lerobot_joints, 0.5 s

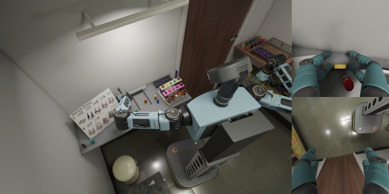R joints 107 133 -83 139 -83 112 97, 193 -452 215, 0 0 -100, 2 100 0, 112, tips 19 -66 131, 19 66 131, -19 66 131, -19 -66 131. L joints 79 73 -109 89 -146 33 -14, 577 490 27, 67 24 -71, 34 -94 0, 42, tips 18 29 131, 19 -29 131, -19 -29 131, -19 29 131. Torso joints 662. Base. Camera -241 421 1061, 58 -11 -81, -29 -95 -8
{"right_j1.pos": 107.4, "right_j2.pos": 133.4, "right_j3.pos": -83.1, "right_j4.pos": 138.9, "right_j5.pos": -82.7, "right_j6.pos": 111.7, "right_j7.pos": 97.2, "right_grip.pos": 100, "right_thumb_x.pos": 18.6, "right_thumb_y.pos": -65.9, "right_thumb_z.pos": 131.1, "right_index_x.pos": 18.6, "right_index_y.pos": 65.8, "right_index_z.pos": 131.2, "right_middle_x.pos": -18.6, "right_middle_y.pos": 65.7, "right_middle_z.pos": 131.2, "right_ring_x.pos": -18.6, "right_ring_y.pos": -65.8, "right_ring_z.pos": 131.2, "left_j1.pos": 78.7, "left_j2.pos": 73.2, "left_j3.pos": -109.3, "left_j4.pos": 89.5, "left_j5.pos": -146.1, "left_j6.pos": 32.8, "left_j7.pos": -13.8, "left_grip.pos": 37, "left_thumb_x.pos": 18.3, "left_thumb_y.pos": 29.1, "left_thumb_z.pos": 130.9, "left_index_x.pos": 18.6, "left_index_y.pos": -28.7, "left_index_z.pos": 131.0, "left_middle_x.pos": -18.6, "left_middle_y.pos": -28.8, "left_middle_z.pos": 130.7, "left_ring_x.pos": -18.6, "left_ring_y.pos": 28.5, "left_ring_z.pos": 131.1, "t1.pos": 661.9, "forward.pos": 0.0, "left.pos": 0.0, "turn_left.pos": 0.0}

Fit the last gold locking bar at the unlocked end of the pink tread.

{"right_j1.pos": 107.4, "right_j2.pos": 133.3, "right_j3.pos": -83.1, "right_j4.pos": 138.9, "right_j5.pos": -82.7, "right_j6.pos": 111.7, "right_j7.pos": 97.3, "right_grip.pos": 100, "right_thumb_x.pos": 18.6, "right_thumb_y.pos": -65.8, "right_thumb_z.pos": 131.2, "right_index_x.pos": 18.6, "right_index_y.pos": 65.7, "right_index_z.pos": 131.2, "right_middle_x.pos": -18.6, "right_middle_y.pos": 65.7, "right_middle_z.pos": 131.2, "right_ring_x.pos": -18.6, "right_ring_y.pos": -65.7, "right_ring_z.pos": 131.2, "left_j1.pos": 78.8, "left_j2.pos": 73.2, "left_j3.pos": -109.4, "left_j4.pos": 89.3, "left_j5.pos": -145.8, "left_j6.pos": 32.6, "left_j7.pos": -14.2, "left_grip.pos": 18, "left_thumb_x.pos": 18.3, "left_thumb_y.pos": 17.6, "left_thumb_z.pos": 128.9, "left_index_x.pos": 18.6, "left_index_y.pos": -13.1, "left_index_z.pos": 128.0, "left_middle_x.pos": -18.6, "left_middle_y.pos": -13.9, "left_middle_z.pos": 127.7, "left_ring_x.pos": -18.6, "left_ring_y.pos": 13.8, "left_ring_z.pos": 128.3, "t1.pos": 661.7, "forward.pos": 0.0, "left.pos": 0.0, "turn_left.pos": 0.0}
